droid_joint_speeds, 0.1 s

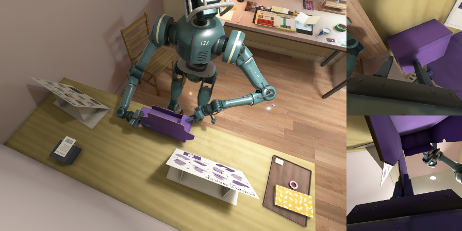R joints 43 24 -38 47 135 -82 78, 549 -108 121, 1 100 2, -100 1 0, 3. L joints 35 56 -59 122 64 -46 118, 404 104 81, 30 -63 -72, 80 -24 55, 58. Torso joints 434. Base. Camera 854 187 1007, -41 -18 -89, -38 93 -2

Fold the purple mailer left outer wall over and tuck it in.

[0.00, 0.00, 0.00, -0.01, 0.00, 0.00, 0.00, 1.00, 0.49, -0.47, -0.17, -0.17, 0.01, -1.18, 0.29, 0.49, 0.000, 0.000, 0.000, 0.00]
